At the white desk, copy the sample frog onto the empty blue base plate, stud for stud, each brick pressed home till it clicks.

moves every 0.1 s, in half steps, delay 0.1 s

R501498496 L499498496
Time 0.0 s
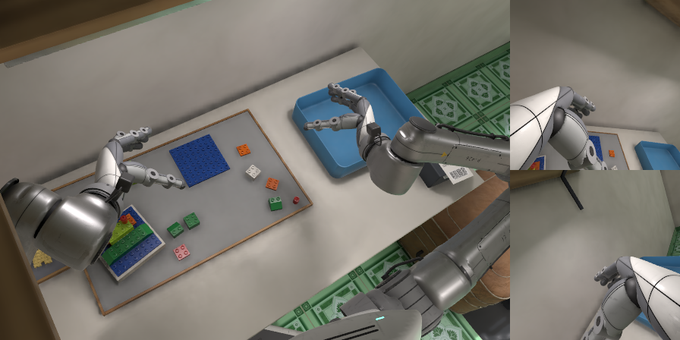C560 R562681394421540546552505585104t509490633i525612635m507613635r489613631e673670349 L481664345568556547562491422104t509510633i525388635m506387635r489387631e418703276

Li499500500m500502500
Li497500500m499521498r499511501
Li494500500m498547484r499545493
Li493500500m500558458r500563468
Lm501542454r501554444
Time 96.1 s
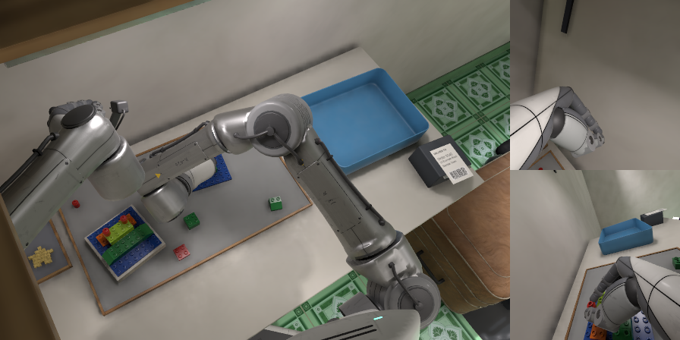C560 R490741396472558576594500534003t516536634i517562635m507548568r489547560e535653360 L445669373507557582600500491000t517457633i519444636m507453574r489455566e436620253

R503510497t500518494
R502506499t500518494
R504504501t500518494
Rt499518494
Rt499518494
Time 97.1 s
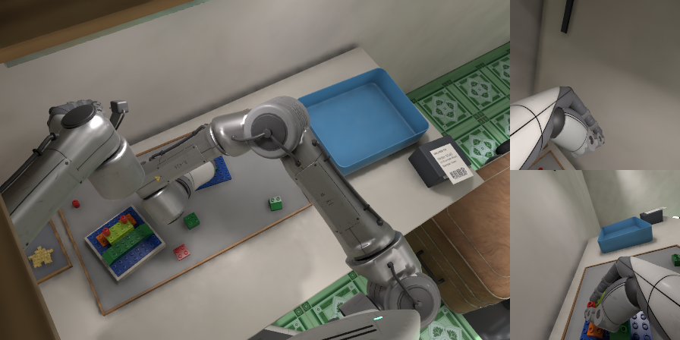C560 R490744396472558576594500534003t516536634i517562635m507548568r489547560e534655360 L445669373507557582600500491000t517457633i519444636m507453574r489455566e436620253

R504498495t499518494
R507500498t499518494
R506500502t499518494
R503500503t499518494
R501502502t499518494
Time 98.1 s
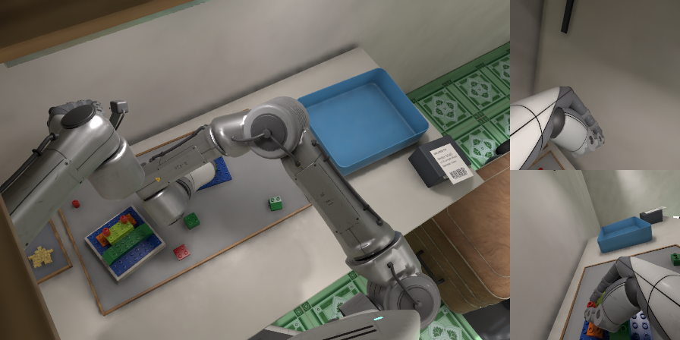C560 R490744395472558576594500534003t516536634i517562635m507548568r489547560e534655360 L445669373507557582600500491000t517457633i519444636m507453574r489455566e436620253

Rt499518494
R502502501t499518494
R502504501t499518494
R502504499t499518494
R502504499t499518494
R502504501t499518494
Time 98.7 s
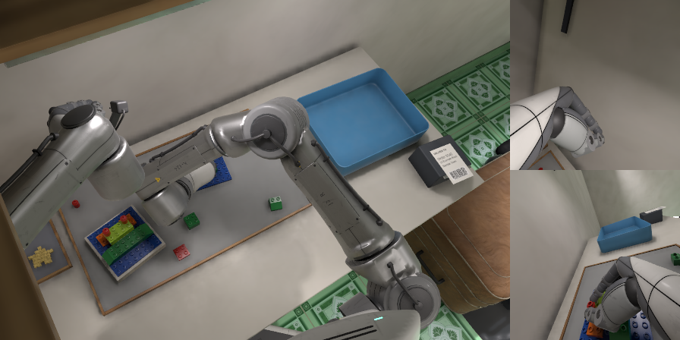C560 R490744395472558576594500534003t516536634i517562635m507548568r489547560e533656360 L445669373507557582600500491000t517457633i519444636m507453574r489455566e436620253

Rt498518494i503482492
Rt498518494
Rt498518494
Rt499514496i503486495
R502500501t500505499i501495499
R502498501t500499500i500501500
R502496501
R502492499t500499500
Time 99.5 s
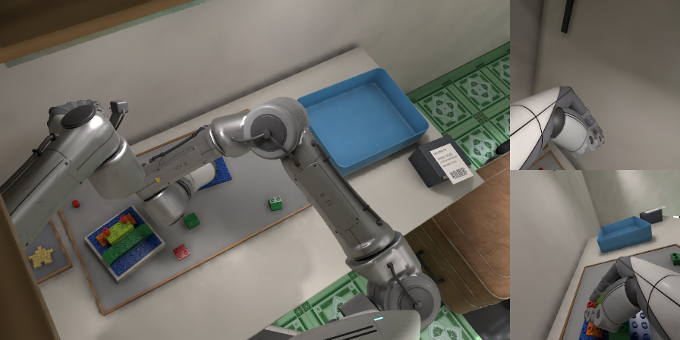C560 R490744395472558576594500534005t516535634i518563635m507548568r489547560e533656360 L445669373507557582600500491000t517457633i519444636m507453574r489455566e436620253

R507474492i500501500
R516458482t500498500i500502500
R543458469498502499500t499494499i499508500m500499503r500498503
R569468458496504499500t499491500i499511501m500500505r500497507
R587480453494506498500t498489500i499513501m500497506r500497507
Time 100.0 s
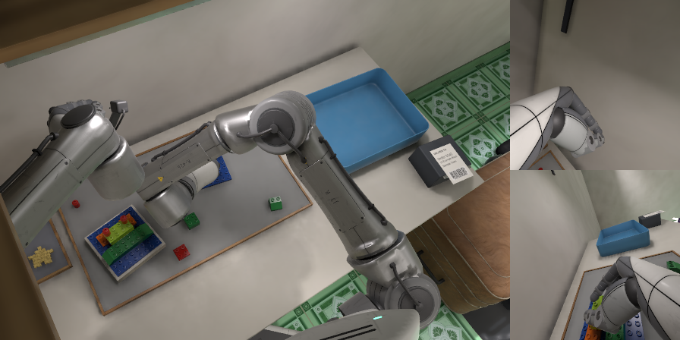C560 R494738392472559576594500534009t515532634i517566635m507548568r489547561e537649359 L444669373507557582600500491000t517457633i519444636m507453574r489455566e436620253

R596490449492506498500t498489500i499513500m500499507r500499507
R599496448492508498500t499490500i500511500m500501505
R598500446492508498500m500501505r500500503e528484510
R598506446490508497500e526490512
R598512446490508497500e521500515
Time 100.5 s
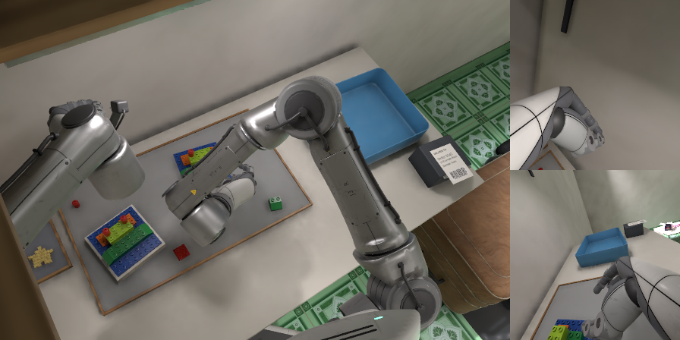C560 R518736378476563574595501530033t513517634i516585635m507547578r489544570e546641362 L445669374507557582600500491000t517457633i519444636m507453574r489455566e436620253

R598518446490510497500i500501500m500500501r500500501e516510517
R595524447490508497500
R585532452492508498500
R575536458494506498500
R558536467495506496500
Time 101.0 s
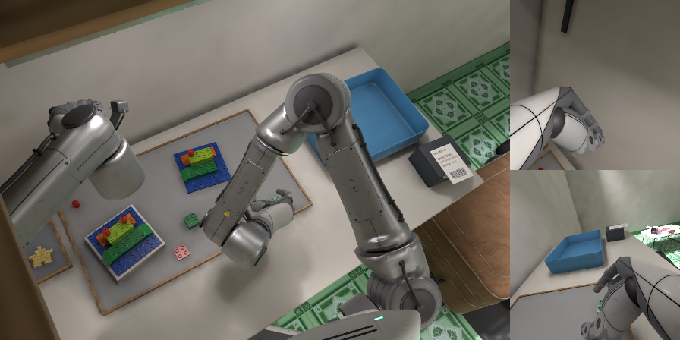C560 R544742363481569570597502524035t513515634i516586635m507547580r489544571e549646367 L445669373507557582600500491000t517457633i519444636m507453574r489455566e436620253

R540530478
R520518489
R508506494
hold
hold
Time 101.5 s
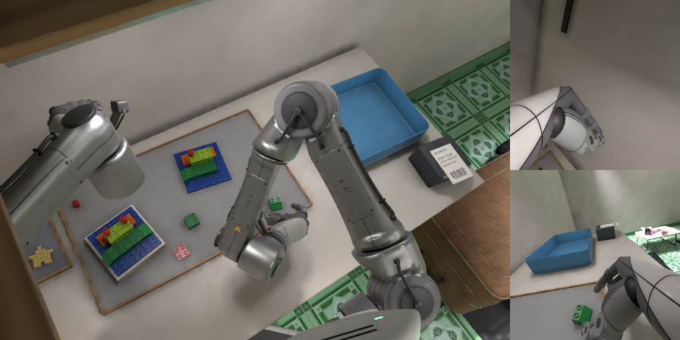C560 R550747359484571569598501522035t513515634i516586635m507547580r489544571e547651368 L445669374507557582600500491000t517457633i519444636m507453574r489455566e436620253

R498512512t500501500i500498500
R495524524t501504500i500495500
R495530530
R496530528i500495500
R496524522t501503500i500496500
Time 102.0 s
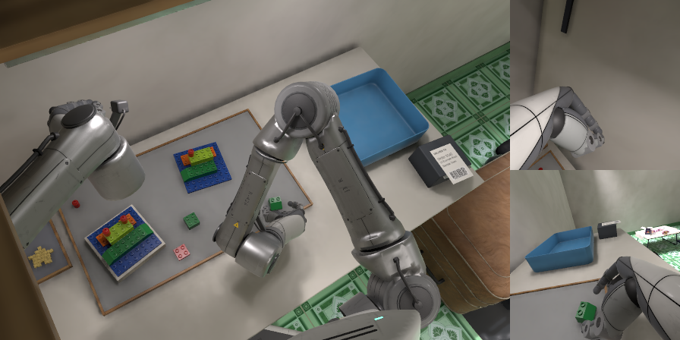C560 R550751364484571569598501522030t513518634i516582636m507547580r489544571e548654370 L445669374507557582600500491000t517457633i519444636m507453574r489455566e436620253

R497516516
Rt501503500
Rt500503500i500495499
Rt500511498i501487497m500500497r500500497
Rt500501500i500501500m499500500r500499500
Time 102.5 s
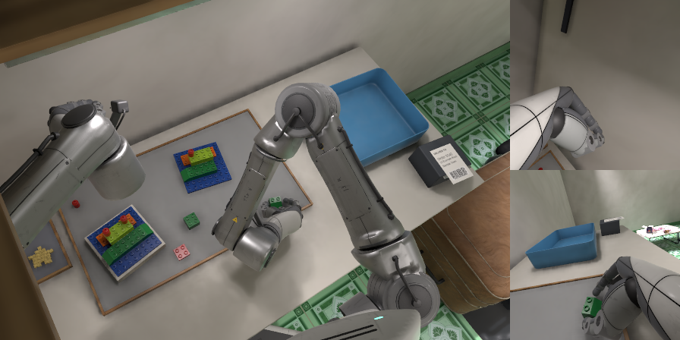C560 R549755367484571569598501522023t514523634i517576635m507547580r489544571e549656372 L445669373507557582600500491000t517457633i519444636m507453574r489455566e436620253

Ri500503501m500500501r500500501
Rt500501500i500500501r500500501
Rt501510498i501489498m500500498r500501498
Rt501518496i502482495m500500496r500500497
Rt499499500i499501500m500500501r500500501
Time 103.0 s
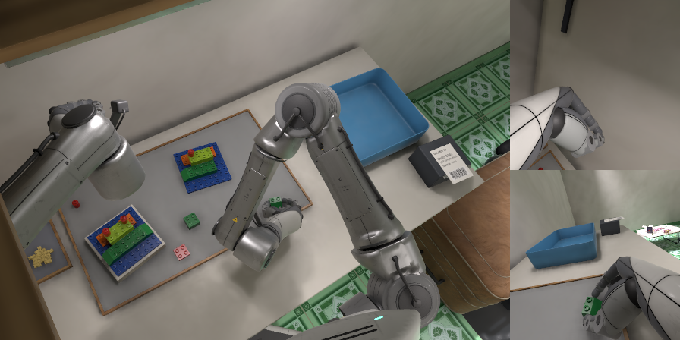C560 R549755367484571569598501522016t515527633i517572635m507547579r489544571e549656372 L445669374507557582600500491000t517457633i519444636m507453574r489455566e436620253

Rt500505499i500495499m500500501r500500501
Rt500512497i501488497m500500498r500501498
Rt501517496i502483495r500500497
Rt501516496m500500497r500500497
Rt501517496m500500497r500500497
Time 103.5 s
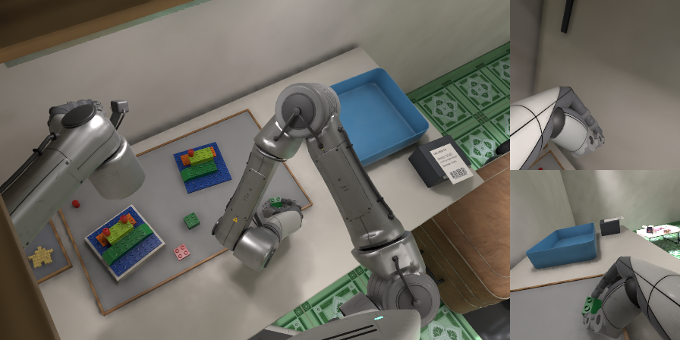C560 R549755367484571569598501522015t515528633i517571635m507547576r489544568e549656372 L445669374507557582600500491000t517457633i519444636m507453574r489455566e436620253

Rt501517496m500500497
Rt501516496m500500497r500501497
Rt501516496m500500497r500501497
R501496498t501516496m500500497
R501480498t501516496m500500497r500501497e507478496
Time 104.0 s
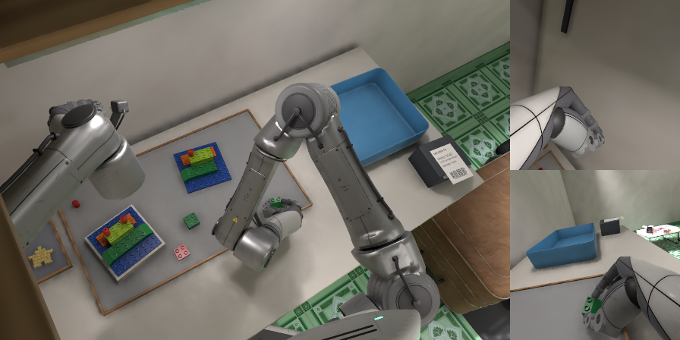C560 R549755367484571569598501522014t515529633i516571635m507547571r489545563e549656372 L445669374507557582600500491000t517457633i519444636m507453574r489455566e436620253

R500462500500496500500t501516496m500501497e517460492
R494456507500486500500t500516496r500501498e520452489
R485462514500474500500t500516496m500501499
R479470521500466500500t500516496
R475476522500462500500t500516496
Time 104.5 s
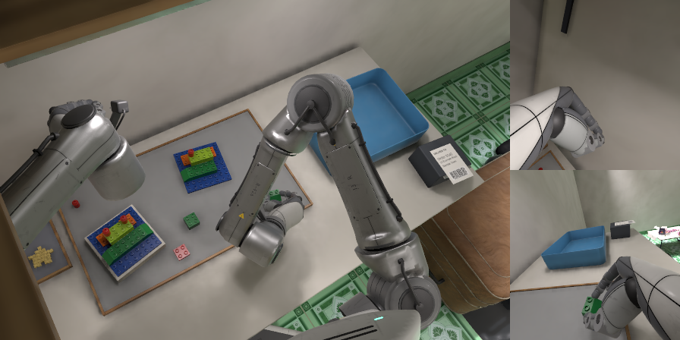C560 R546747369475571566594501534015t515529633i516571635m507548568r489546560e552647369 L445669373507557582600500491000t517457633i519444636m507453574r489455566e436620253

R475482522502462501500t500516496
R477486522502462501500t500517496
R477488522499462502500t500517496
R477490520499462502500t500516496e530470496
R477490520500462500500t500516496
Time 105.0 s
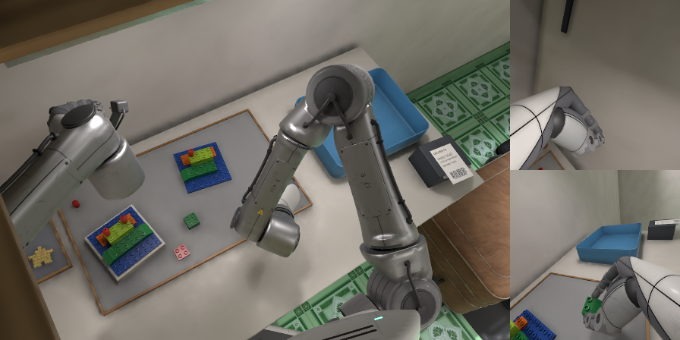C560 R538743375453571553576502564015t515529634i516571635m507548568r489546560e559639368 L445669374507557582600500491000t517457633i519444636m507453574r489455566e436620253

R477492520500462500500t500516496
R479492521500462500500t499516496e550484509
R479494521500462500500t499517496e574498526
R479494521500460500500t499517496e598510535
R479496521501460502500t499517495e611518539
